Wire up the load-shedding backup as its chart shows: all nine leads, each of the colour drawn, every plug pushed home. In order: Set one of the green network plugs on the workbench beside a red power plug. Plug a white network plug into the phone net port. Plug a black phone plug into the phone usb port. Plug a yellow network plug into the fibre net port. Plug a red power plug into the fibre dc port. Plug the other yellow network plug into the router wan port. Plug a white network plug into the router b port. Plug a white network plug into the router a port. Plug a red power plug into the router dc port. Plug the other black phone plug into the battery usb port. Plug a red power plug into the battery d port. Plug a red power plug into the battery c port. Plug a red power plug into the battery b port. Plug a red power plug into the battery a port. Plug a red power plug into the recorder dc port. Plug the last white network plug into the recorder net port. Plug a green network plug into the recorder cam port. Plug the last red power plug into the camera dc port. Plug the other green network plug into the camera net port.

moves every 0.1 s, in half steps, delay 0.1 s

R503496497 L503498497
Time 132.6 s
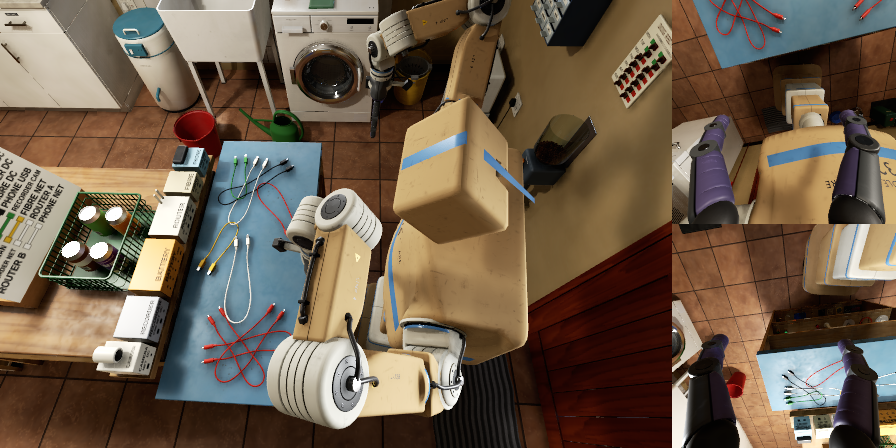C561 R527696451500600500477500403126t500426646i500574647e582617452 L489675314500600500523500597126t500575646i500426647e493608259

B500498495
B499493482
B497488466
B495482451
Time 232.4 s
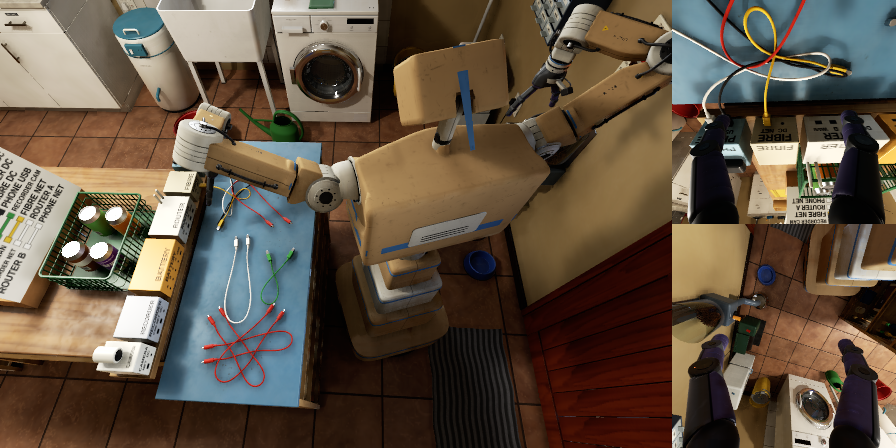C561 R650702462500600500403500476126t500426646i500574647e677625414 L390739423469595501496499400126t500576646i500427647e422643378

L505498497500512500500t500487500i500511500
L508500494500524500500t500488500i500511500
L514502491500538500500t500490499i500510499
L518506486498552499500t500493500i500510500
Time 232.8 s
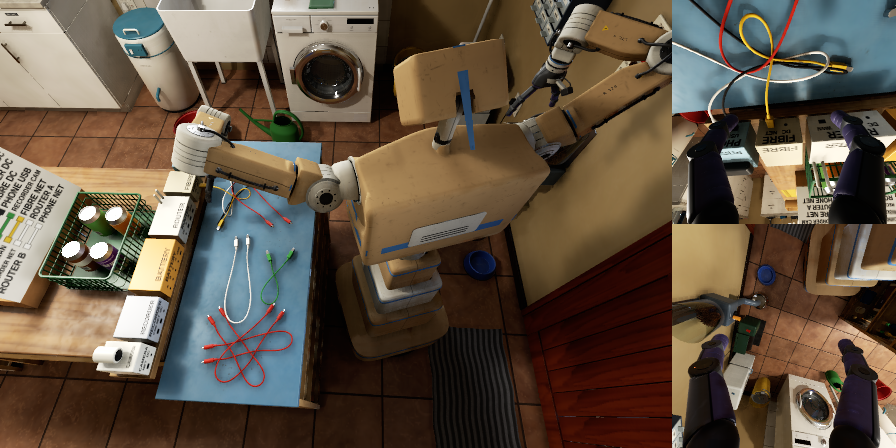C561 R650702462500600500403500476126t500426646i500574647e677625414 L391740423469595504483499401108t500563646i500438647e421643376

L523506486500564497500t500495500i500511500
L527508484500574497500t500495500i500511500
L527508484501578498500t500494500i500511499
L527508484500578500500t500493500i500511494e507494458
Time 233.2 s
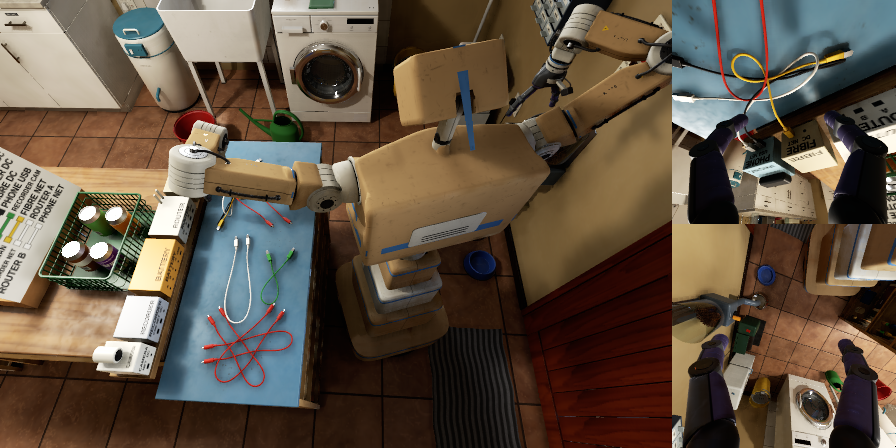C561 R650702462500600500403500476126t500426646i500574647e677625414 L396742420476596518439500421088t500555646i500451647e420646364

L526508486498576499500t500492500i500512489e510486474
L526508486498576499500t500492499i500513485
L524508484498576499500t500492496i500511489
L526506483500578500500t500492492i500510494
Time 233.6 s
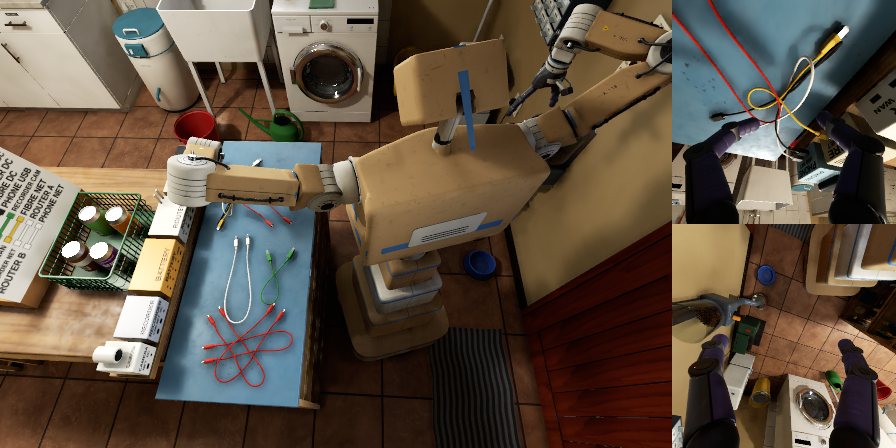C561 R650702462500600500403500476126t500426646i500574647e677625414 L402744418490596527406500466061t500545645i500467634e422644356

L527508484500578500500t500492490i500510498
L526508483499576502500t500488488i500506500
L526508483497576500500t500490492i500505500
L526508486498576499500t500492495i500505500
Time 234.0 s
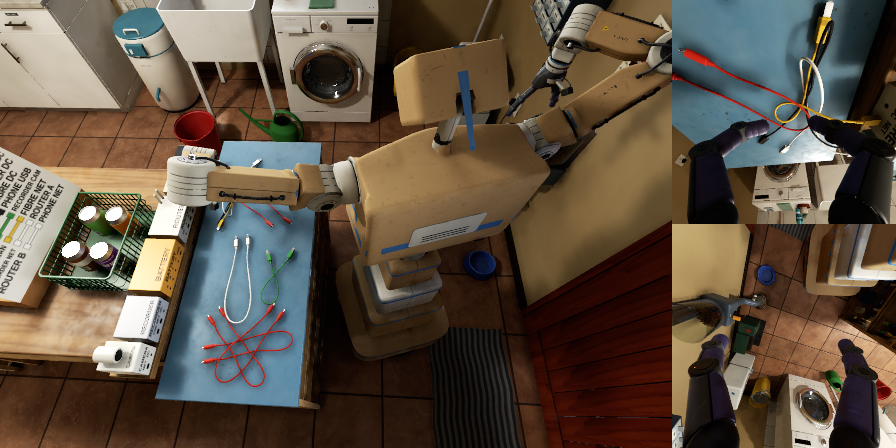C561 R650702462500600500403500476126t500426646i500574647e677624414 L407746415506596527403499522039t500532633i500477631e423643355

L526508486498578499500t500495499i500504500
L527508484499578502500t500495500
L527506484499576502500t500493500e500490540
L527506484500576500500t500495499i500503499e501488544
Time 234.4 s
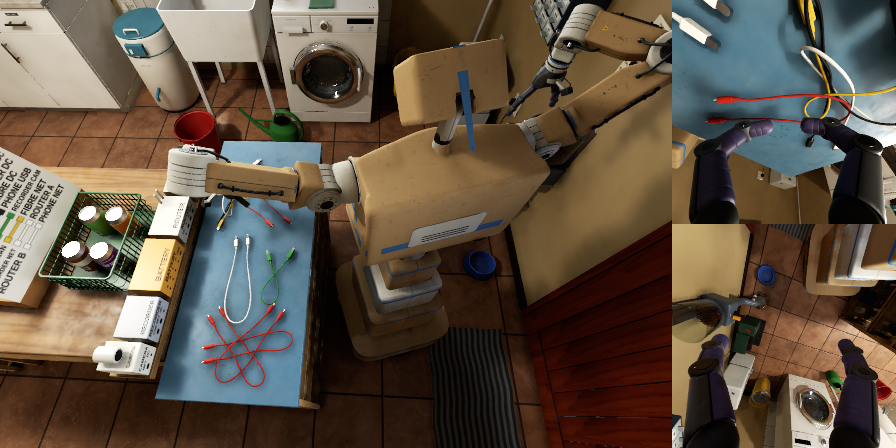C561 R650702462500600500403500476126t500426646i500574647e677624414 L413749412519596519430500572027t500525631i500481631e422643360

L526508486500576500500t500493497i500509496
L526508486500576500500t500500499i500503499
L526508486500578503500t500496498i500506497
L526506486500576503500t500501501i500495502
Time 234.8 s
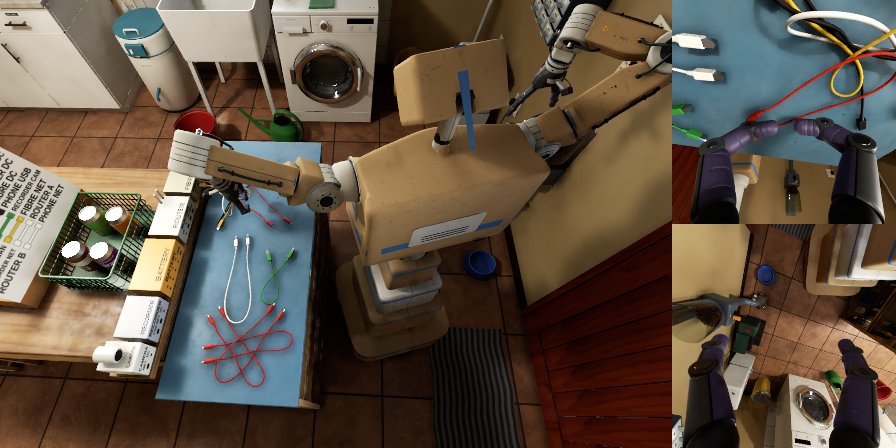C561 R650702462500600500403500476126t500426646i500574647e677625414 L419751408526596505480500598017t500519629i500486629e422641370

L527506484500576500500
L527506484500574500500
L523506486502566501500i500497501
L519506487502556501500t500500501
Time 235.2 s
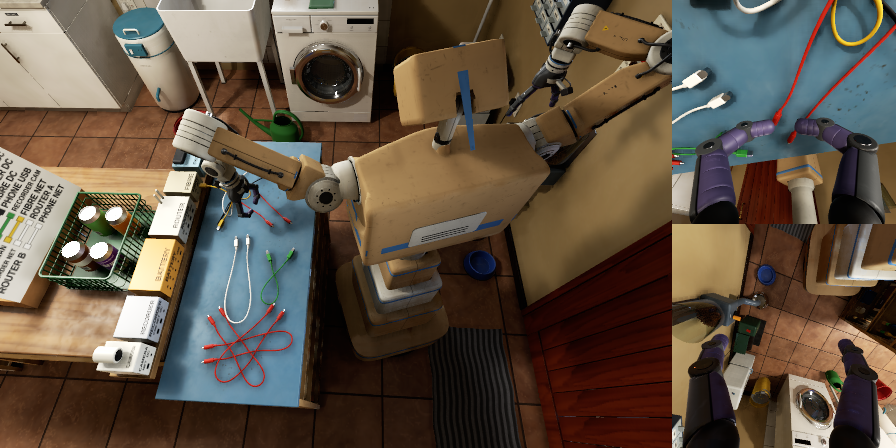C561 R650702462500600500403500476126t500426646i500574647e677625414 L424753405524597491535500594021t500520629i500482630e425638380

L514504491500542500500
L508500494500526500500
L505498497500512500500
L503498497500504500500
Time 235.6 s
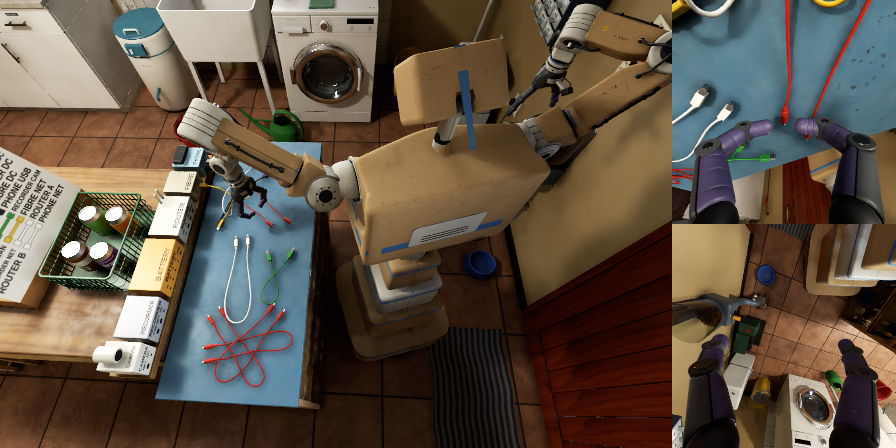C561 R650702462500600500403500476126t500426646i500574647e677625414 L426754404520597485559500581022t500520630i500481630e427637386

hold
hold
L509512492500502500500
L519530485502508501500
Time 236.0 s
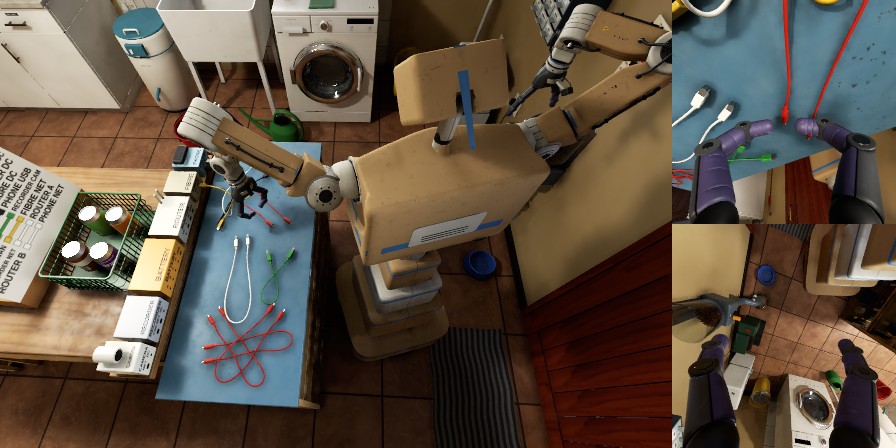C561 R650702462500600500403500476126t500426646i500574647e677625414 L427754403520597485560500580022t500520630i500481630e427637387

L528548480502512501500
L531556477500514500500
L523550483500510500500e489538522
L512536489e493528517
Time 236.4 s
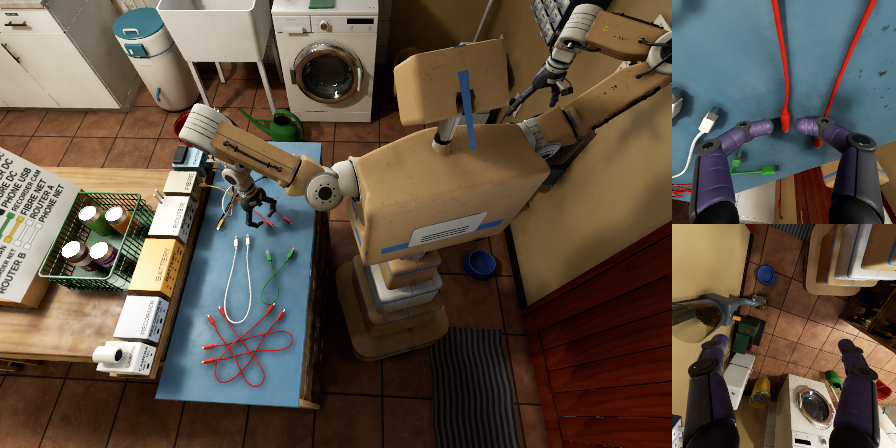C561 R650702462500600500403500476126t500426646i500574647e677625414 L432765399519597483566500575022t500520630i500481630e424643390

L505518494
L503504497
hold
Lt500495501i500504501
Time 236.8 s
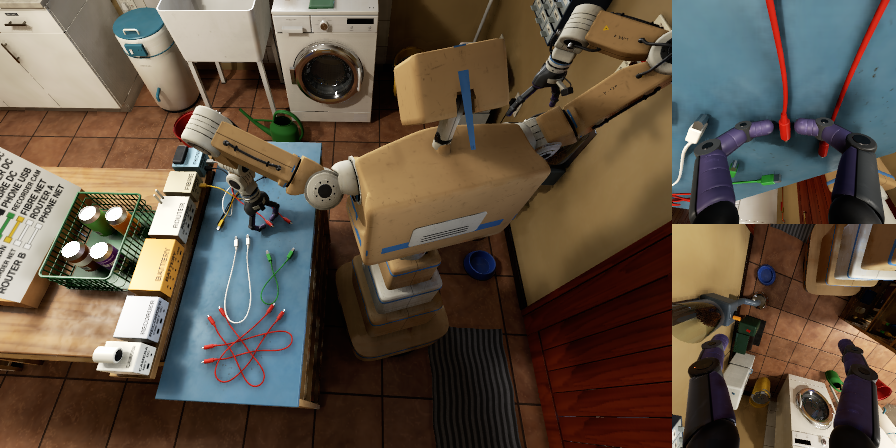C561 R650702462500600500403500476126t500426646i500574647e677624414 L433769399518597483567500574021t500519629i500481630e423647392

hold
Li500504501
Lt500498500i500504500
Lt500498500i500505500
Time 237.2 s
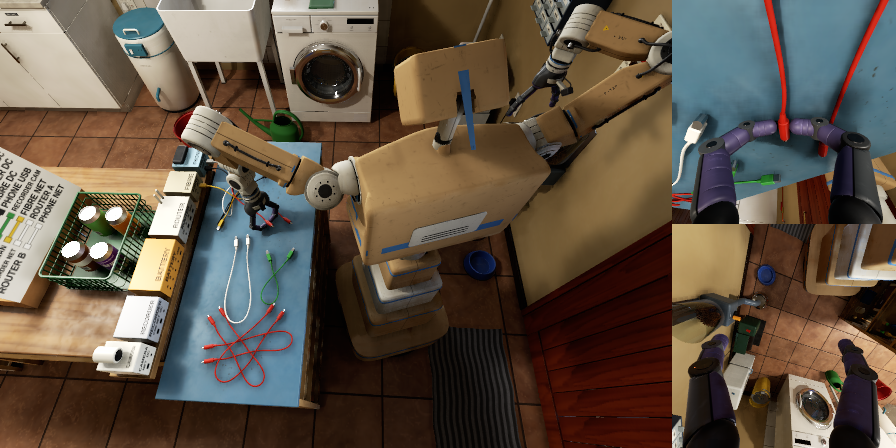C561 R650702462500600500403500476126t500426646i500574647e677624414 L433769399518597483567500574012t500514630i500485630e423647392

hold
Lt500502500i500500501
Lt500498498i500505497
Lt500493496i500512493
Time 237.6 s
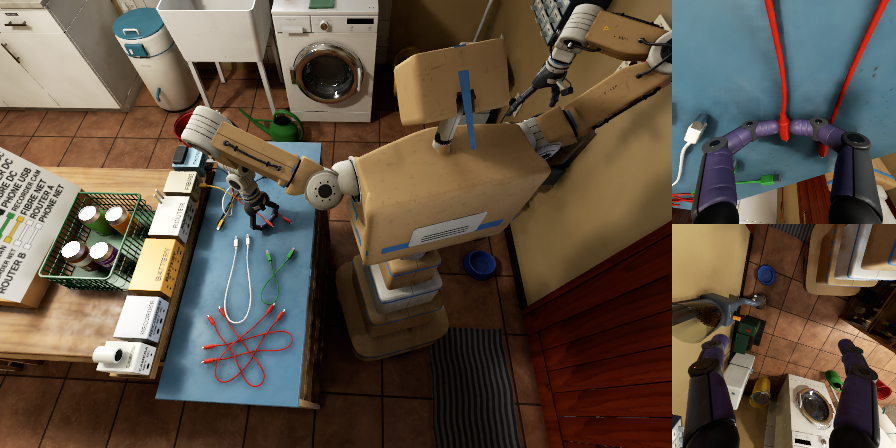C561 R650702462500600500403500476126t500426646i500574647e677624414 L433769399518597483567500574010t500514629i500488630e423647392

Lt500490495i500515491
hold
Lt500493497i500510495
Lt500497499i500506498
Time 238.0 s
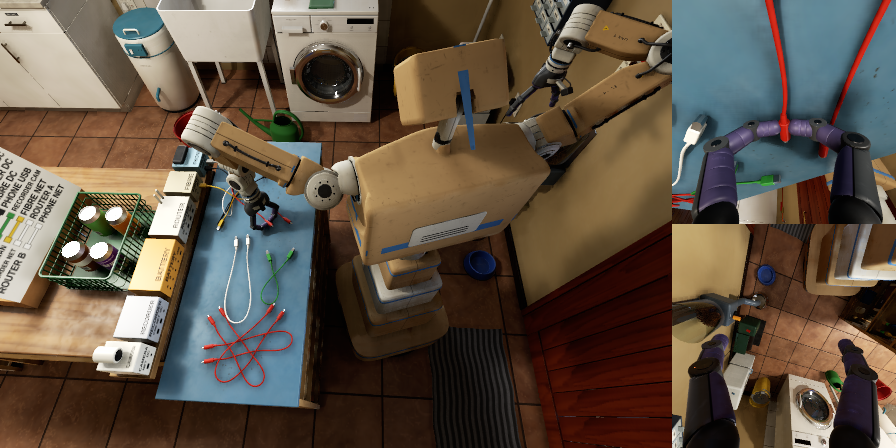C561 R650702462500600500403500476126t500426646i500574647e677624414 L433769399518597483567500574006t500512628i500489629e423647392

hold
hold
L500480497t500493497i500510495
L498462499500496500500
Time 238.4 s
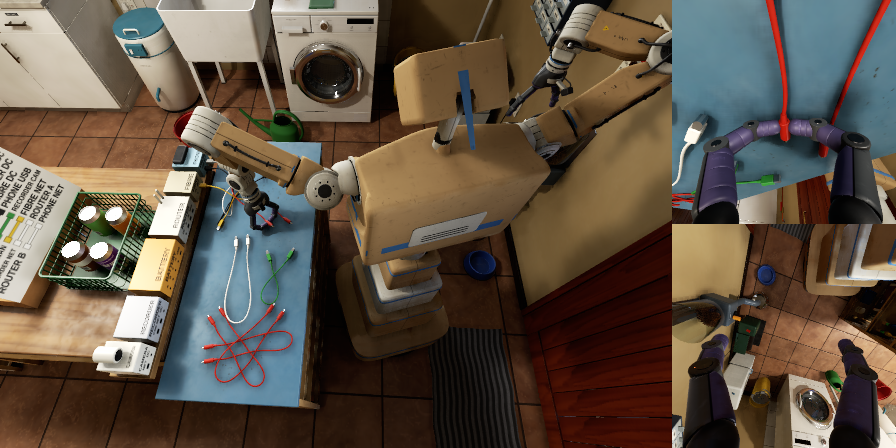C561 R650702462500600500403500476126t500426646i500574647e677624414 L433769399518597483567500574007t500513629i500489630e423647392

L495454503500478500500t500494497i500509495
L489454506500456500500t500494497i500510495
L482468508499438502500t500492496i500512494
L478482510497426500500t500491495i500514492
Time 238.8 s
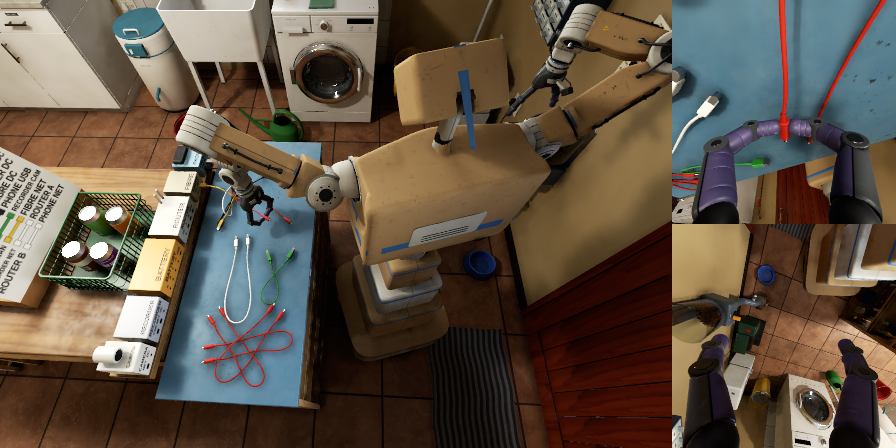C561 R650702462500600500403500476126t500426646i500574647e677624414 L431760400521597488549500587006t500512629i500489630e424641386

L475488513497422500500t500489494i500516490
L477488514497420500500t500488493i500518488
L478488513497422500500t500487492i500520487e495504461
L479486511497422500500t500487491i500521485e497502460
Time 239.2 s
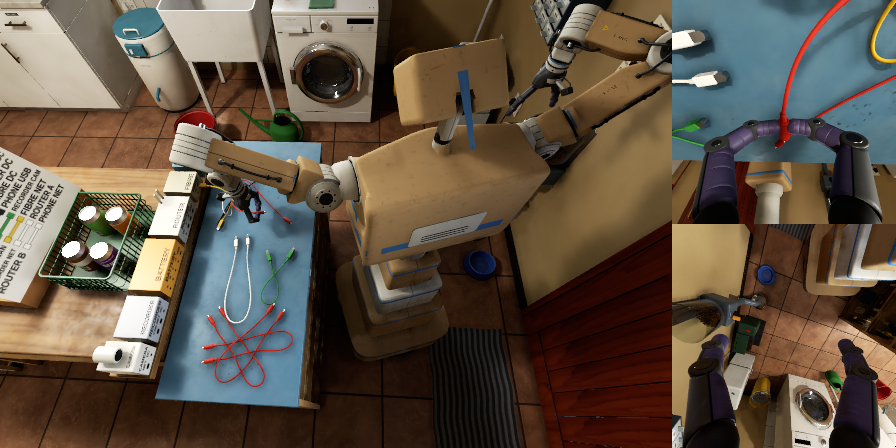C561 R650702462500600500403500476126t500426646i500574647e677624414 L426758403525597500493502600006t500511629i500489630e422641375

L477486511499420502500e499502462
L477488511500420500500
L478488513498420499500
L478488513498420499500
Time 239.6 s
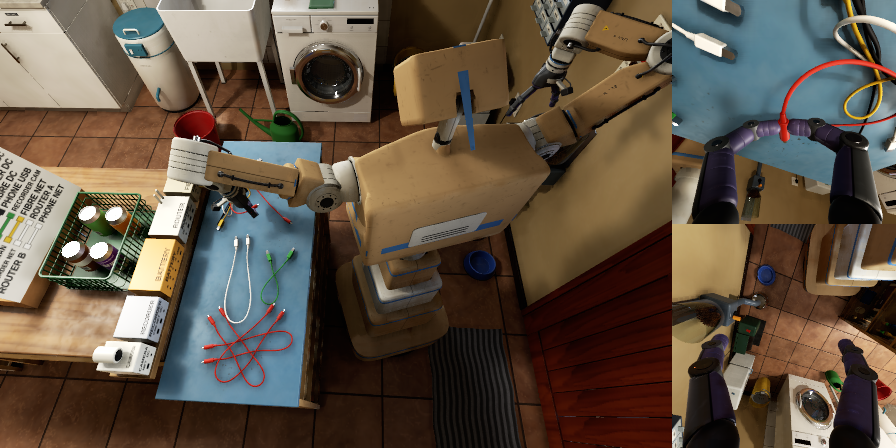C561 R650702462500600500403500476126t500426646i500574647e677625414 L421755407521597513438503579005t500511629i500489630e422642366

L478486513498422499500
L478486513498420499500
L478488513498420499500
L478488513500418500500
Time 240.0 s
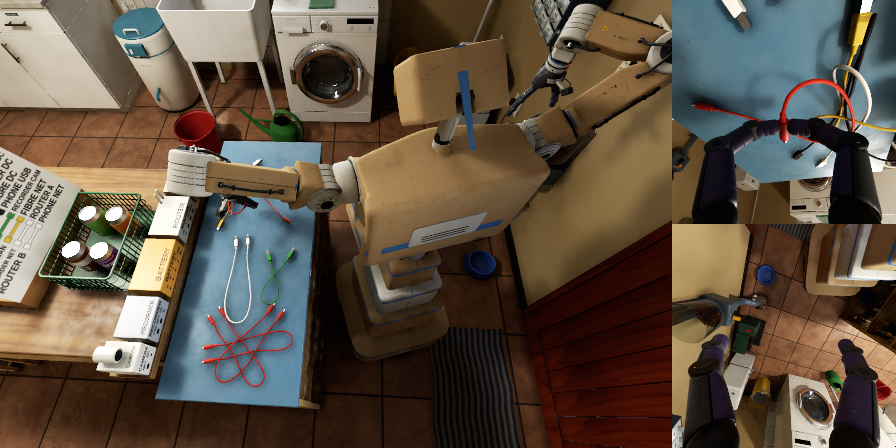C561 R650702462500600500403500476126t500426646i500574647e677624414 L416753410512597521405505531005t500511629i500489630e422643360

L478486513501422498500
L477486511501420496500
L474490514501420493500e497506500
L471496515505422488500e494512500
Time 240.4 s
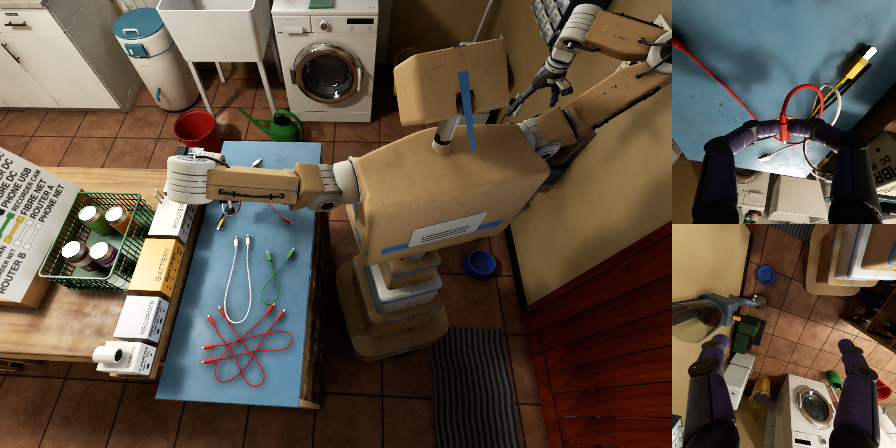C561 R650702462500600500403500476126t500426646i500574647e677624414 L410751413501597526404508473005t500511629i500489629e422644357

L466500521512424484500
L463504521518426479500
L459508523524428479500
L458510524530430478500
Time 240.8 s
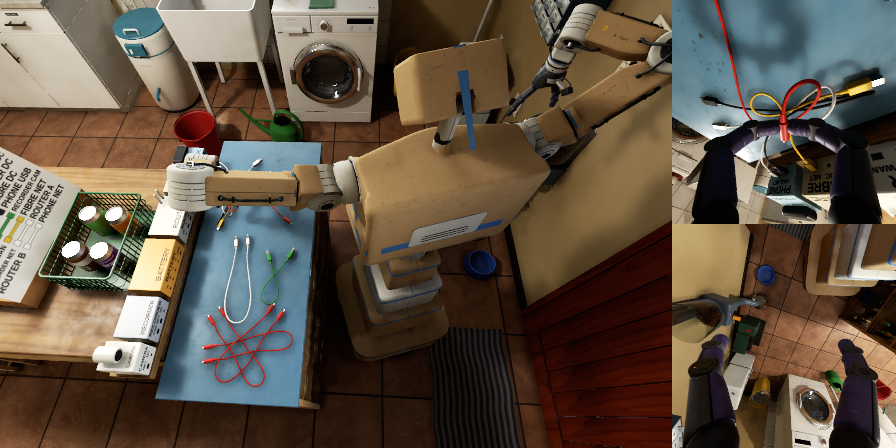C561 R650702462500600500403500476126t500426646i500574647e677624414 L402752418497594534435524428005t500511629i500489629e421648355

L458512524534432482500
L456512523536434486500
L447516520539444489500
L440518517541458493500
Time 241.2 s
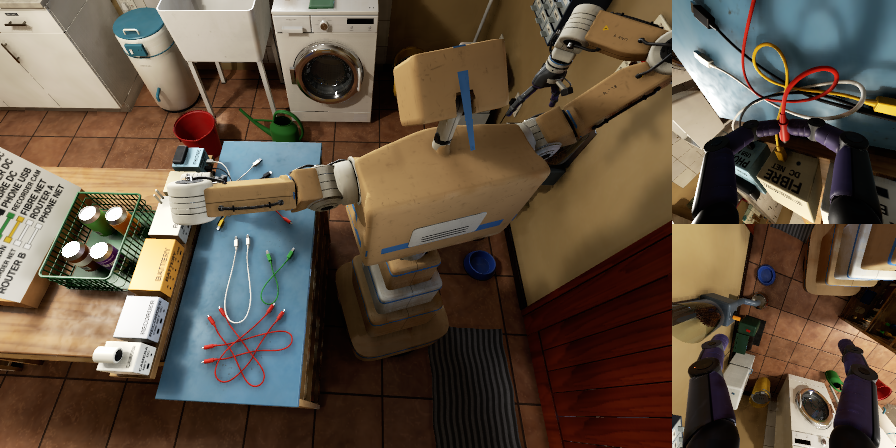C561 R650702462500600500403500476126t500426646i500574647e677624414 L392755424488584553481550416005t500511629i500489629e419655351

L447516509534478498500
L458512503524490500500
L479504500513498501500
Lt500489493i500520488
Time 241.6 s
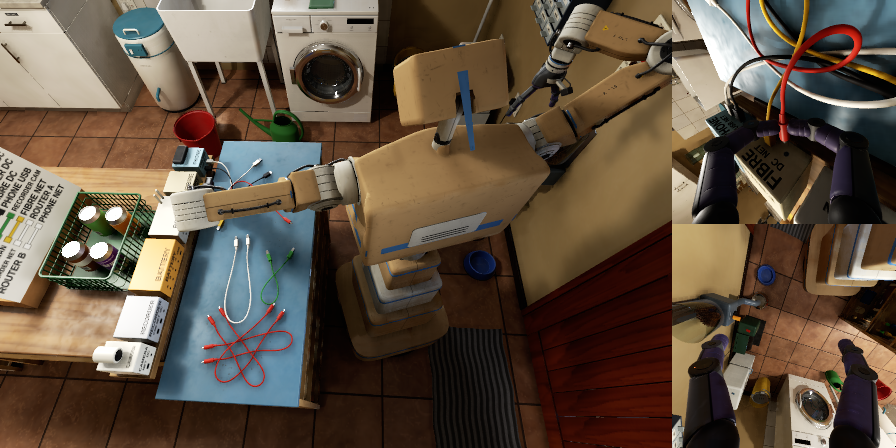C561 R650702462500600500403500476126t500426646i500574647e677624414 L381758426481572567494567426005t500511629i500489629e418664351

L503496497502500501500t500492496i500515492
Lt500495497i500510495
Lt500495497
hold
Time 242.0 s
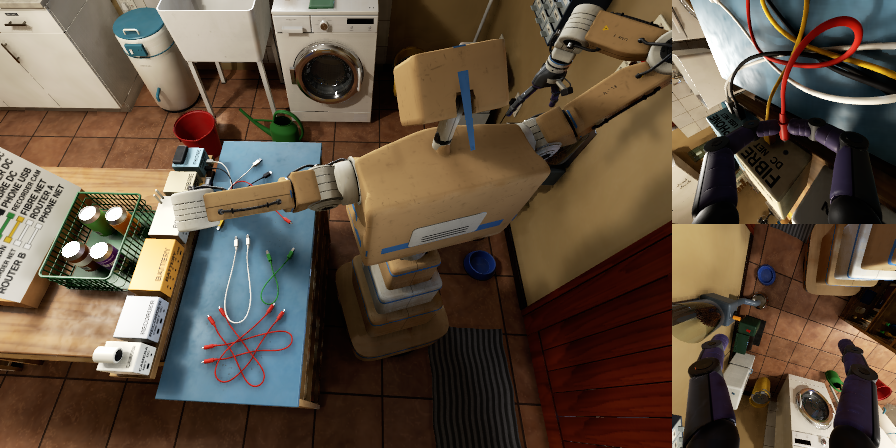C561 R650702462500600500403500476126t500426646i500574647e677624414 L381758426481571568494568427006t500512629i500489630e418664351

hold
hold
L500494497500502500500
L497490495502504501500
L494492495
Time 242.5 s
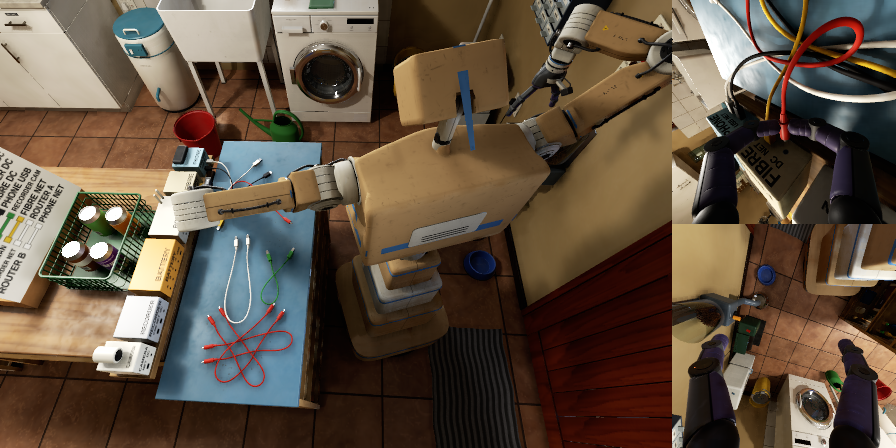C561 R650702462500600500403500476126t500426646i500574647e677624414 L381758426482571568493568427006t500512629i500489630e418664351

L491496498501502498500
L490496499
L492496501500500500500
L493496499
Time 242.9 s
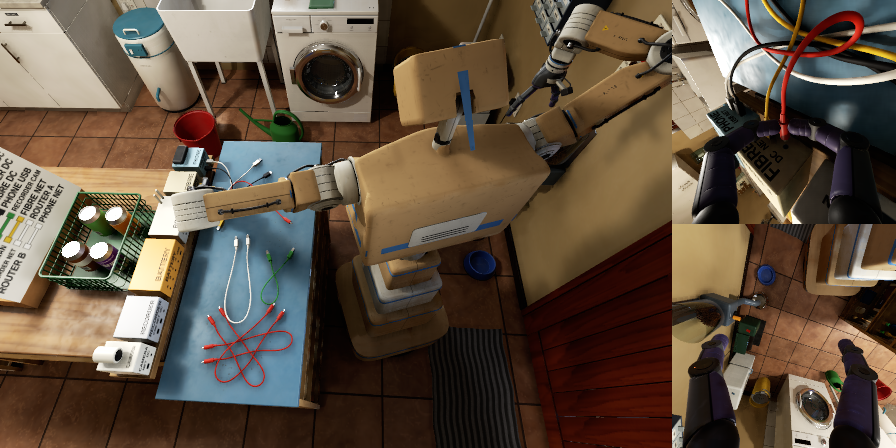C561 R650702462500600500403500476126t500426646i500574647e677624414 L379757426483571569493568427006t500512629i500489630e417665351

L494496498
L494496498
L494496500
L496496499
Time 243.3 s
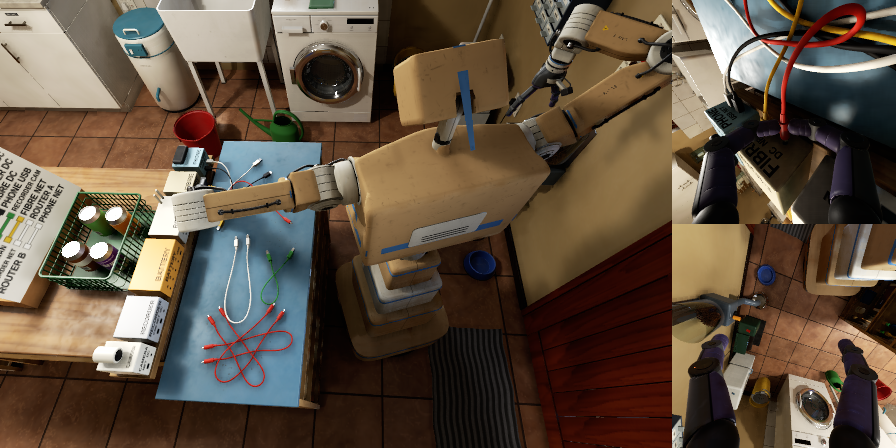C561 R650702462500600500403500476126t500426646i500574647e677624414 L377757426483571568493568427006t500512629i500489630e417665351

L496496499
L496496499
L497496497
L495494496
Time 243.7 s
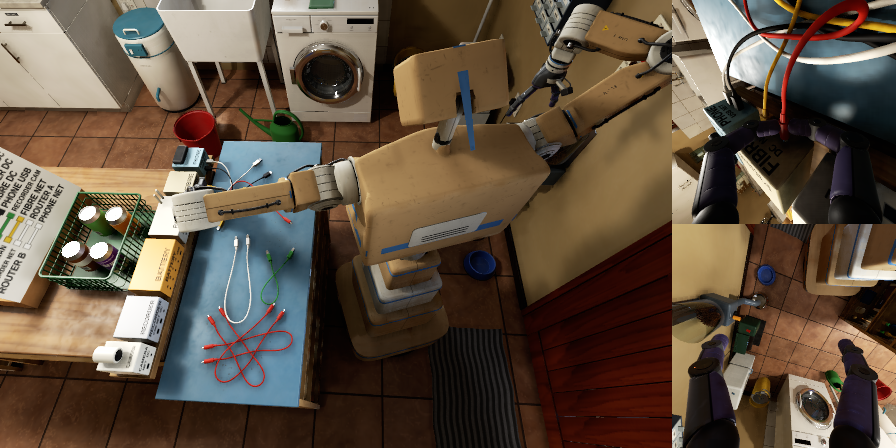C561 R650702462500600500403500476126t500426646i500574647e677624414 L376757426483571568493568427006t500512629i500489630e417666351

L494496498t500492496i500512493
L494498500t500491494i500515491
L494498500t500490494i500517490
L493498499t500488493i500519488
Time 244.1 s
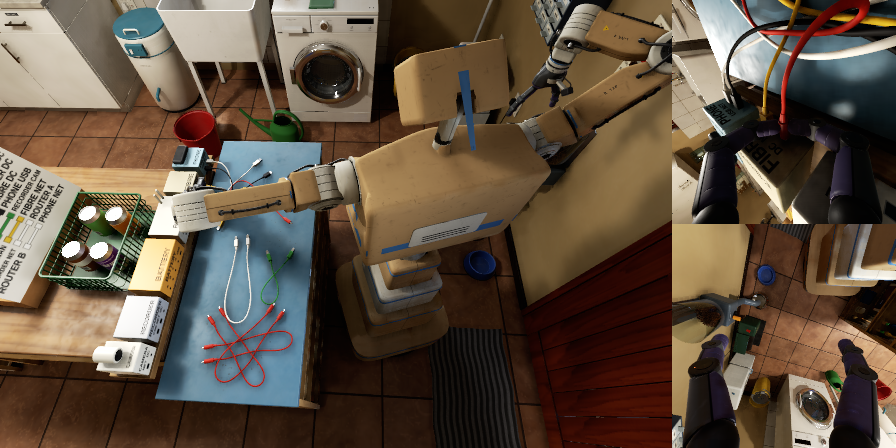C561 R650702462500600500403500476126t500426646i500574647e677624414 L375757426483571568493568427006t500512629i500489630e417666352

L491496498t500487492i500520486
L489496498t500486491i500521485
L487496499
L487496499t500487491
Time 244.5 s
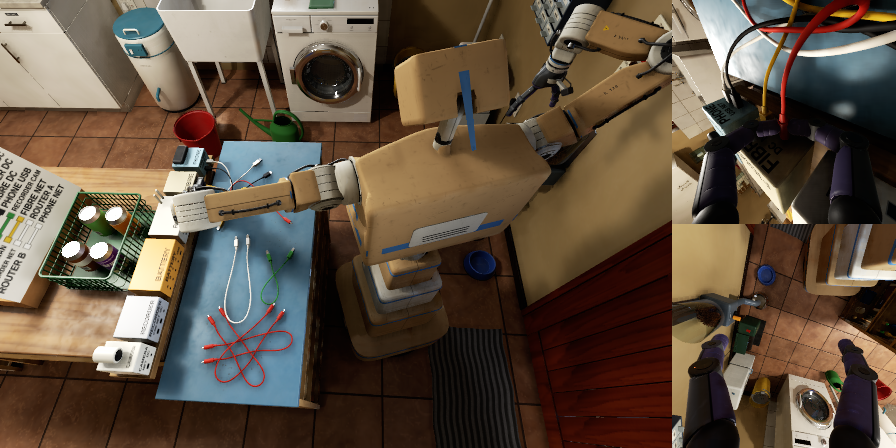C561 R650703462500600500403500476126t500426646i500574647e677624414 L375757426483571568493568427006t500511629i500489630e417667352

L487494497
hold
L491496498
L491496498
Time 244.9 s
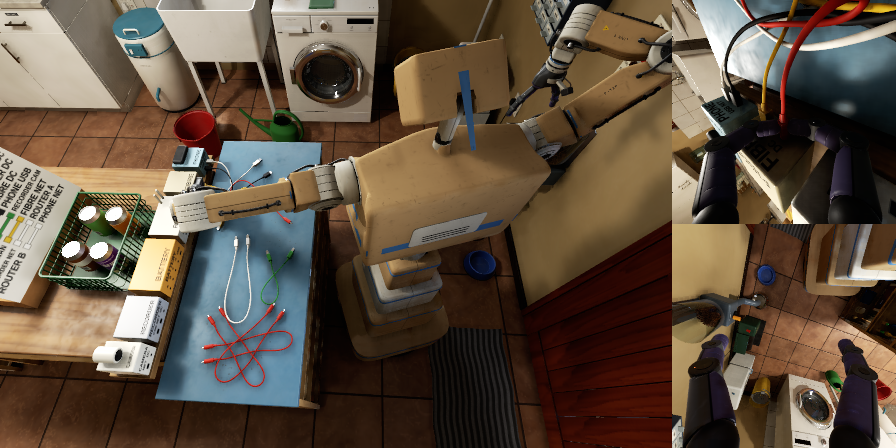C561 R650702462500600500403500476126t500426646i500574647e677624414 L374757426483571568493568427006t500511629i500489630e417667352

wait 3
L490494496
L489494498
L487494497
hold
hold
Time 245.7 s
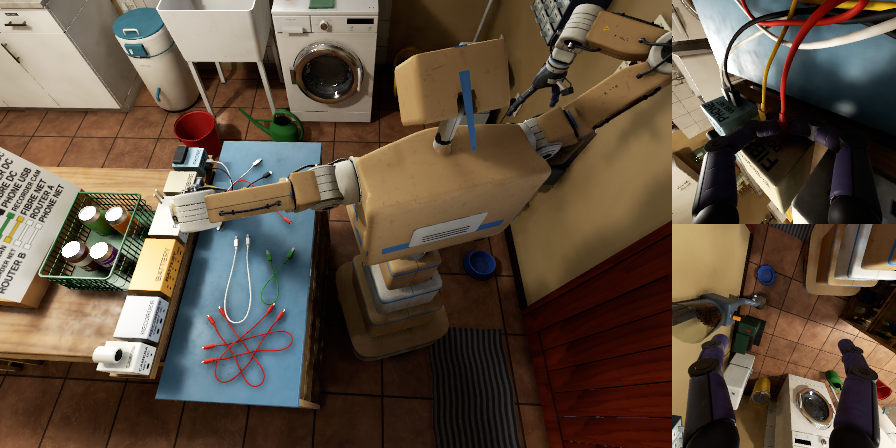C561 R651703462500600500403500476126t500426646i500574647e677624414 L374757426483571568493568427006t500511629i500489630e417668352

L491494498t500492496i500513493
L495494496t500499500i500502500
L497492495t500502500i500498500
L501490490t500504500i500496500
L509478481497500500500t500506500i500494499
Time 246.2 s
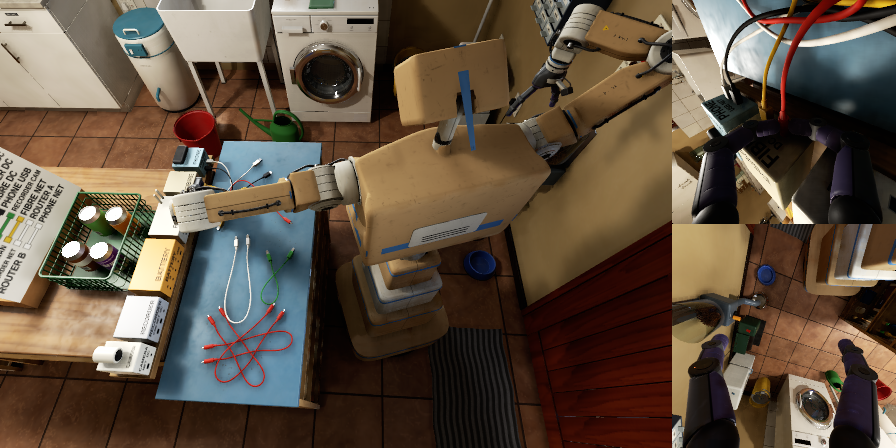C561 R650702462500600500403500476126t500426646i500574647e677624414 L373757426482571568493568427008t500513630i500488630e417667352

L517466475489500501500i500494500
L524462481472500502500
L532466494455500503500
L533470499448502505500t500501500e502466528
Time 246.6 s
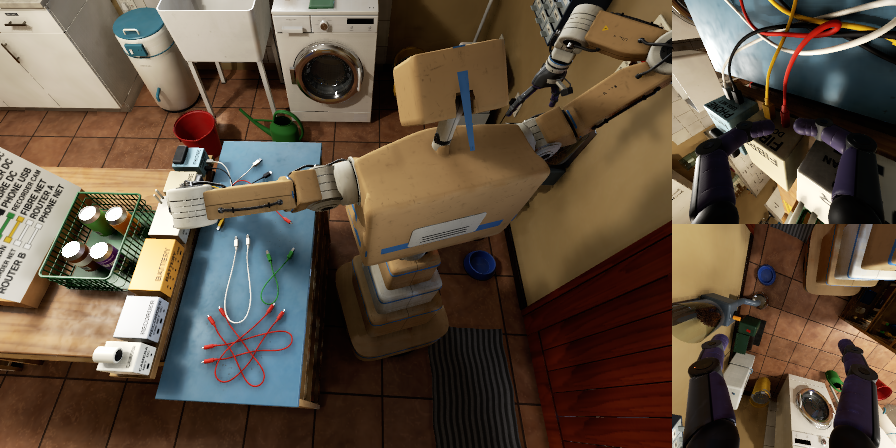C561 R650702462500600500403500476126t500426646i500574647e677624414 L377751422481580558492557418020t500518630i500482630e419659350

L530472502448502505500e494490537
L528472501451500505500
L527472497454500504500e488508559
L524474494456498504500e495484578
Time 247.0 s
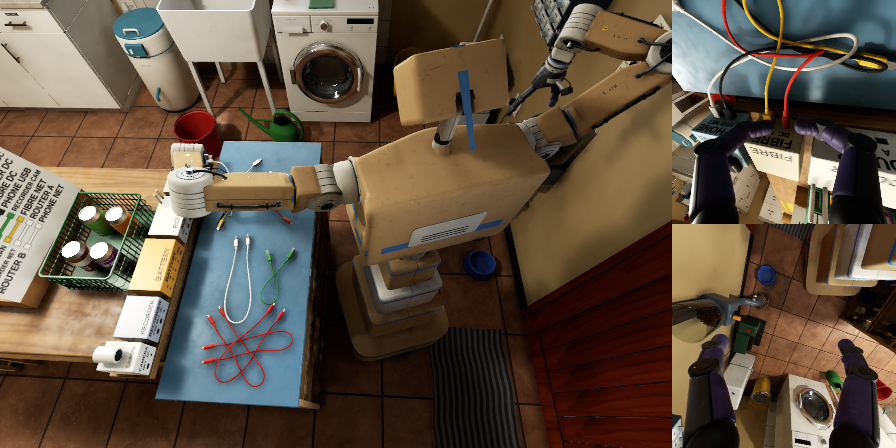C561 R650702462500600500403500476126t500426646i500574647e677624414 L382746422478594526490525404021t500519630i500482630e418655357

L523480499463498502500e504468583
L520486502473500500500
L514492499484500500500
hold
